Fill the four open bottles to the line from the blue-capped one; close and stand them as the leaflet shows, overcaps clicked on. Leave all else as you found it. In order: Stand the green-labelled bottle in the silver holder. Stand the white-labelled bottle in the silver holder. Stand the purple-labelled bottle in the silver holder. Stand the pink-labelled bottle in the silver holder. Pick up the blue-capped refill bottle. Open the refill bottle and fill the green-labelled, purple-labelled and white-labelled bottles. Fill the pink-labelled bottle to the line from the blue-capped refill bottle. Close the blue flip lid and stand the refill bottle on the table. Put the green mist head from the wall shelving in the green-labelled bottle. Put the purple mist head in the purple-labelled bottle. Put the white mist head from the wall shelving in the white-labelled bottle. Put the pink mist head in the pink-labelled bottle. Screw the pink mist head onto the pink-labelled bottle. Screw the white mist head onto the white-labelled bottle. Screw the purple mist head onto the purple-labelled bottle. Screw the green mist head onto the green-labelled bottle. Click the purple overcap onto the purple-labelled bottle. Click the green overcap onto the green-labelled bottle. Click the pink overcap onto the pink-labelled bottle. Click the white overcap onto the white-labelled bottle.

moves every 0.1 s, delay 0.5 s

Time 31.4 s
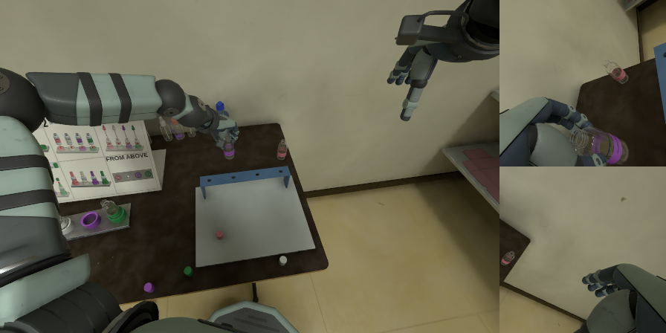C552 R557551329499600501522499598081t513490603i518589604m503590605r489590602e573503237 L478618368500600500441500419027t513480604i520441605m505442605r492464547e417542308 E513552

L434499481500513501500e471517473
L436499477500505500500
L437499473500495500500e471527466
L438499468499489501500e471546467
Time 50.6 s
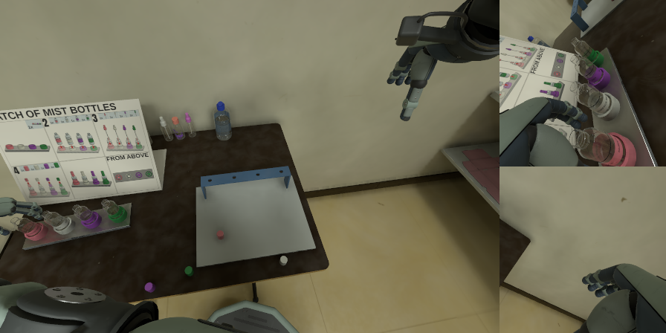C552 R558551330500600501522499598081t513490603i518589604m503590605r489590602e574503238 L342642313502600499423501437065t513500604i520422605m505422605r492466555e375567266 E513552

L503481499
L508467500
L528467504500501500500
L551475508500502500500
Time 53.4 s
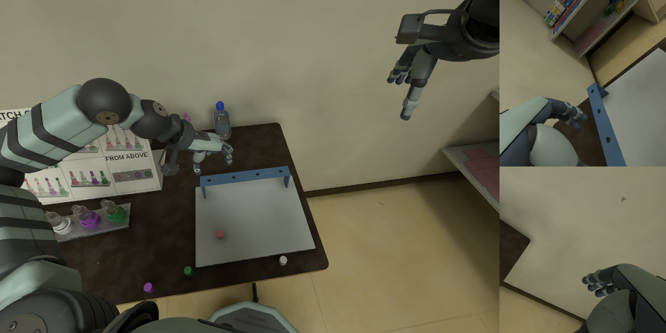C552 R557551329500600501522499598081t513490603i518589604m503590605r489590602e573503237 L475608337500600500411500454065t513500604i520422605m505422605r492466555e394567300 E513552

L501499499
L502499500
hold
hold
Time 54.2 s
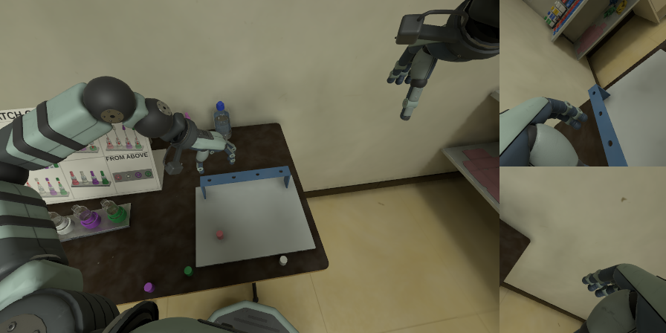C552 R557551330500600501522499598081t513490603i518589604m503590605r489590602e573503237 L476608337500600500411500454065t513500604i520422605m505422605r492466555e395567301 E513552

B499521533
B498528544
B498534553
B497539561
B496543567
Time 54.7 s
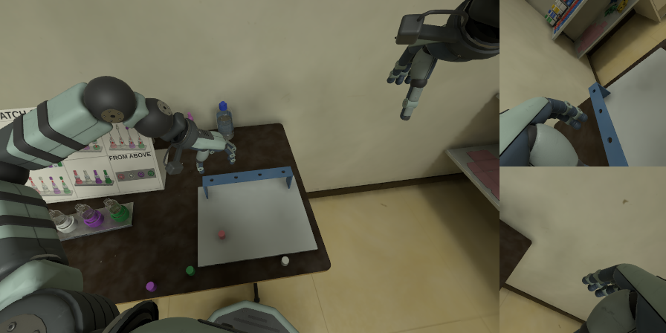C552 R557551330499600501522499598081t513490603i518589604m503590605r489590602e573503237 L476608337500600500411500454065t513500604i520422605m505422605r492466555e395567302 E513552

B496547573
B496549577
B495549579
B495549579
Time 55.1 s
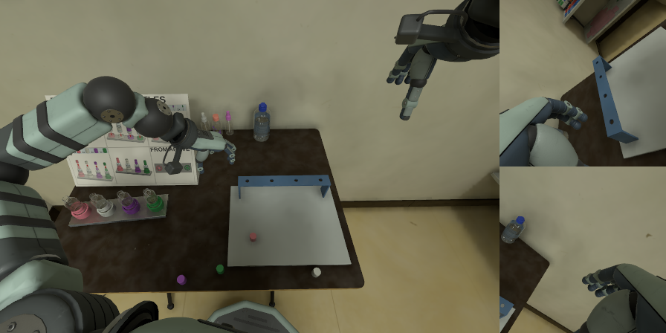C552 R557551329499600501522500598081t513490603i518589604m503590605r489590602e573503237 L476608337500600500411500454065t513500604i520422605m505422605r492466555e395567301 E513552

B495548576
B496546572
B496542566
B497537559
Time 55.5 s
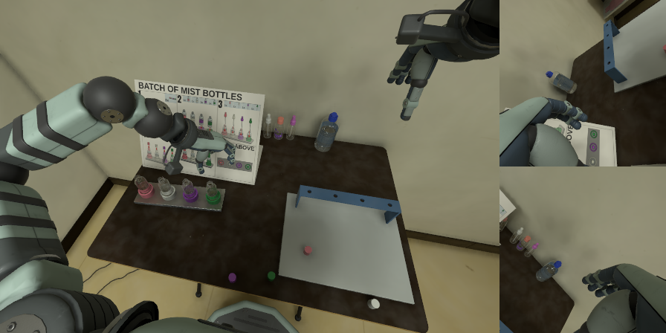C552 R557551329499600501522500598081t513490603i518589604m503590605r489590602e576503234 L476608337500600500411500454065t513500604i520422605m505422605r492466555e400567303 E513552

L502499498 B498531550
B499525540
B499519530
B499511518
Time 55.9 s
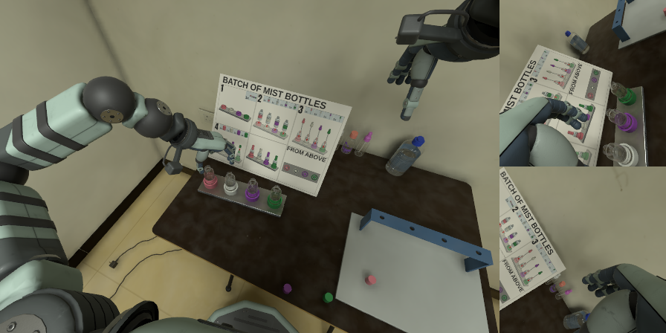C552 R557551329500600501522499598081t513490603i518589604m503590605r489590602e576503234 L476608337500600500411500454065t513500604i520422605m505422605r492466555e400567303 E513552

hold
hold
hold
hold
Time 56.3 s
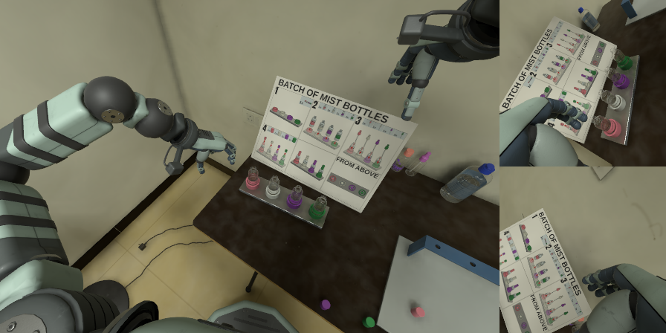C552 R558551329500600501522499598081t513490603i518589604m503590605r489590602e575503236 L477608337500600500411500454065t513500604i520422605m505422605r492466555e398567302 E513552

hold
hold
hold
hold
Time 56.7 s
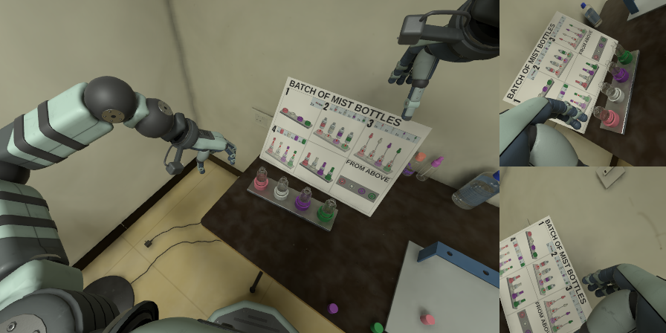C552 R558551330499600501522499598081t513490603i518589604m503590605r489590602e573503237 L476608337500600500411500454065t513500604i520422605m505422605r492466555e395567301 E513552

R503501498501501500500
R511508498505505501500e516506501
R522517498509510503500e534514501
R535527497514516505500e548524502
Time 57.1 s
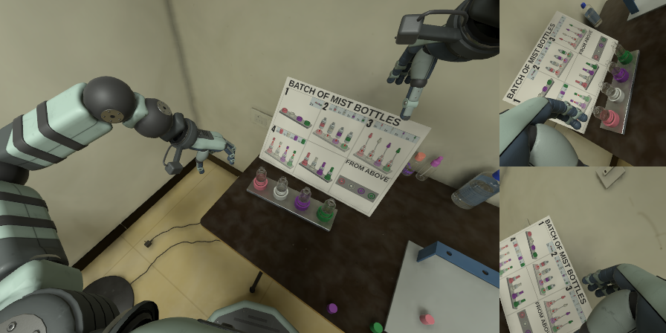C552 R557551330500600501522499598081t513490603i518589604m503590605r489590602e573503237 L476608337500600500411500454065t513500604i520422605m505422605r492466555e395567301 E513552

R544534497518520505500e555533504
R547537496519522505500e551538505
R547537496520523506500e539534503
R546537497521524506500e527528502
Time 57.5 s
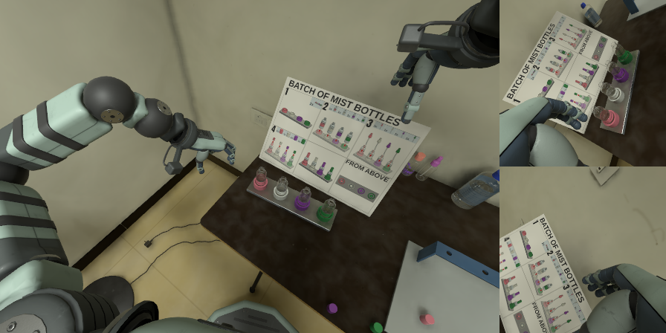C552 R562554330498600508530493595081t513490603i518589604m503590605r489590602e581506237 L476608337500600500411500454065t513500604i520422605m505422605r492466555e396568301 E513552

R545537497520523505500
R545537497520523505500
R546537498520524506500
R547538498520524506500e498510529
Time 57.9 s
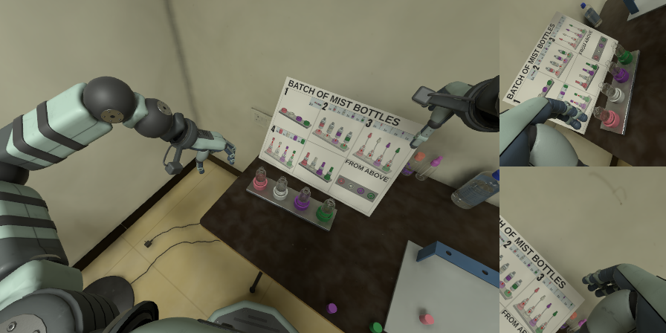C552 R579568330496595532556476579081t513490603i518589604m503590605r489590602e597517238 L476608337500600500411500454065t513500604i520422605m505422605r492466555e395567301 E513552

R546538498520524505500e485501541
R546538498521524505500e472500556
R546536498520524505500e465509565
R546536499520524505500e465523566
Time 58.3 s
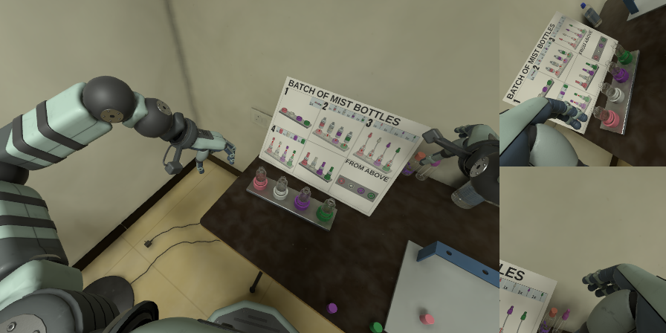C552 R599584330505581559581463545081t513490603i518589604m503590605r489590602e607528240 L476608337500600500411500454065t513500604i520422605m505422605r492466555e395567301 E513552

R547537499521525505500e468537560
R547537500521525505500e472545550
R546536500521524506500e482550537
R544536501521523506500e496552522
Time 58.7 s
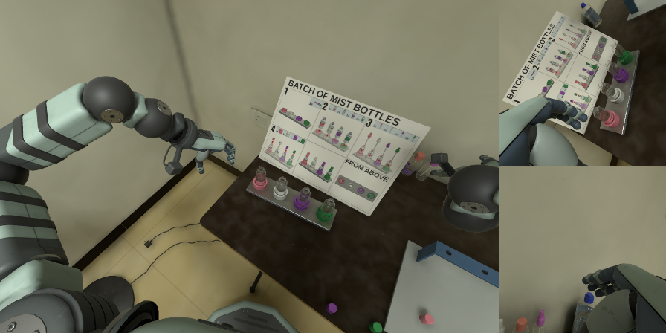C552 R620601330522562575593463503081t513490603i518589604m503590605r489590602e602530256 L476608337500600500411500454065t513500604i520422605m505422605r492466555e395567301 E513552

R543536501520523506500
R536531500516520505500
R526523500512515504500
R514512499507508502500
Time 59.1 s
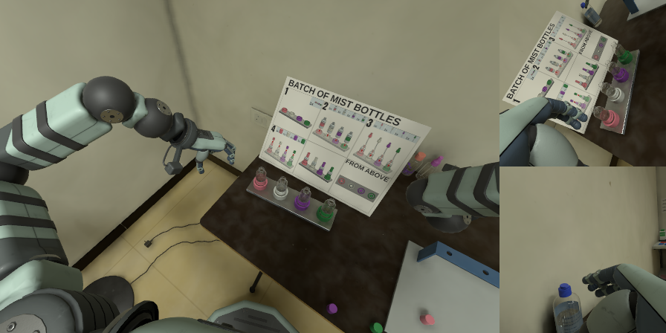C552 R641616330545542579589476462081t513490603i518589604m503590605r489590602e589544280 L476608337500600500411500454065t513500604i520422605m505422605r492466555e395567301 E513552

hold
R500499499
hold
hold
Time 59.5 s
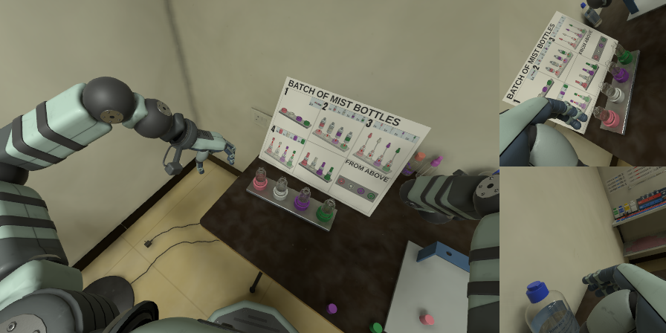C552 R658630330566526571574496433081t513490603i518589604m503590605r489590602e589566286 L476608337500600500411500454065t513500604i520422605m505422605r492466555e395567301 E513552

R507504506t500502501i500498501m500498500r500498500
R514509514t500504501i500496501m500495500r500495500
R517510517t500510503i500495502m500497501
R517508517t500502500i500499500m500499500r500499500
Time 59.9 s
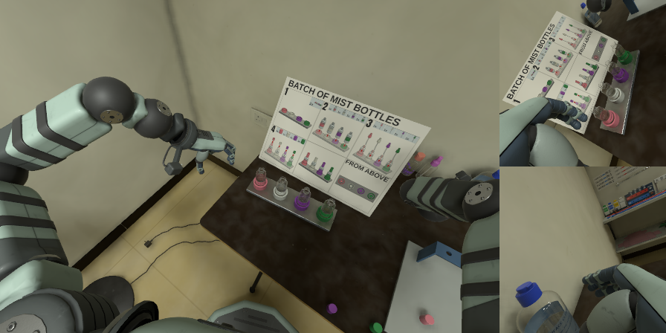C552 R661632330569524569571500429081t513490603i518589604m503590605r489590602e589571287 L476608337500600500411500454065t513500604i520422605m505422605r492466555e395567301 E513552

R517506517t500504501i500498501m500499500r500499500
R515504517t500498500i500500499
R508502516500499501500t500498500i500499500
R504501511i500501500m500499500e492535492
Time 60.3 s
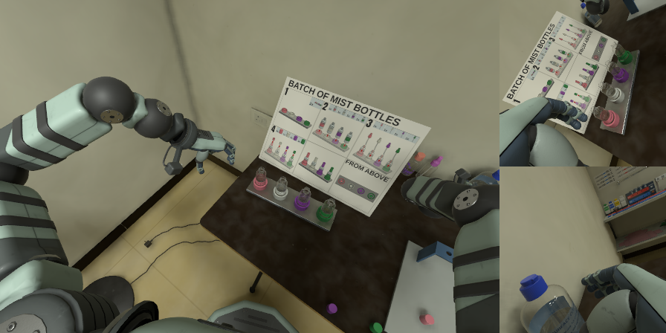C552 R665635334569524569571500429081t513493604i518586605m503586605r490586602e589576287 L476608337500600500411500454065t513500604i520422605m505422605r492466555e395567301 E513552

R504501504500499500500e496525492
R506503499500498500500e502508495
R504499502i500498500e509494497
R503494502501501499500e509490499
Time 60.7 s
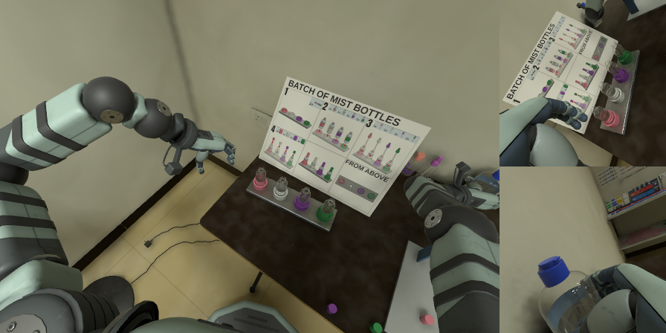C552 R672638343568525569571500429077t513495605i518584605m503585605r490585602e585595285 L476608337500600500411500454065t513500604i520422605m505422605r492466555e395567301 E513552

R502493500
hold
hold
Ri500501500
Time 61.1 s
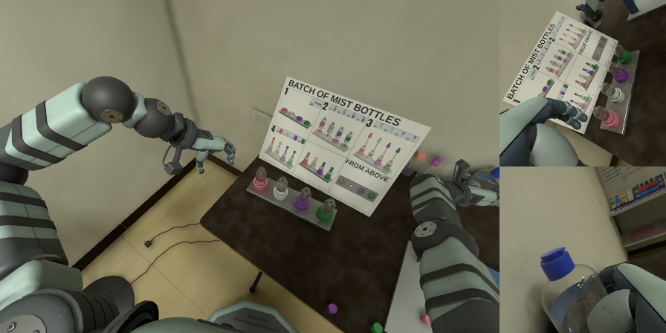C552 R674640344567525570572500431078t512494605i518586605m503585605r490585602e585600283 L476608337500600500411500454065t513500604i520422605m505422605r492466555e395567301 E513552

hold
Rt500501500i500498500m500499500r500498500
Rt500504500i500495500m500495500r500495500
R498499498t500504500i500495500r500495500e503498499
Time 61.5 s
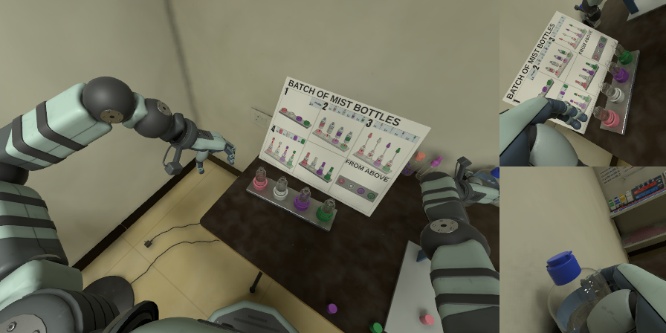C552 R675638345569524569571500429078t512494605i518584605m503585605r490585602e587598283 L476608337500600500411500454065t513500604i520422605m505422605r492466555e395567301 E513552

Rt500504500i500495500m500495500r500495500
R499499497t500504500i500495500m500495500r500495500
Rt500504500i500495500m500495500r500495500
Rt500503500i500495500m500495500r500495500
